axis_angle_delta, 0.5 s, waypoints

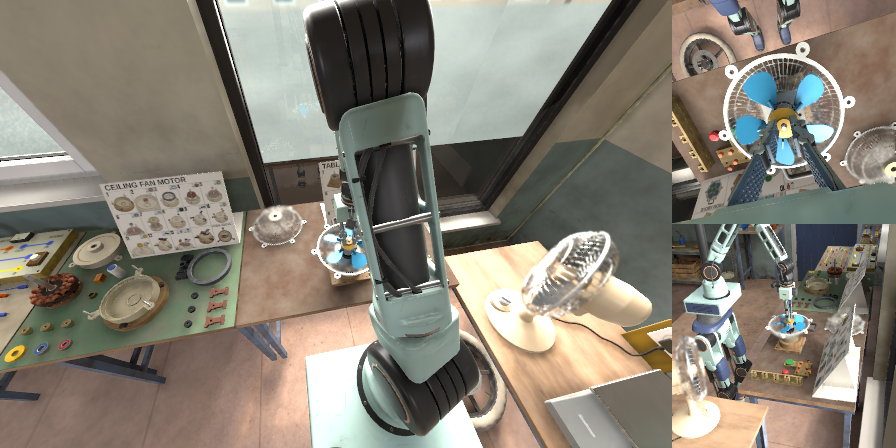R 439 -4 186, 0 0 -100, 0 100 0, 21. Base. Camera -4 121 788, 65 -12 -75, -18 -98 0

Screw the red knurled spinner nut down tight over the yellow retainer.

position: 0.0 0.0 0.2; gripper: 3.4
base: 0.0 0.0 0.0
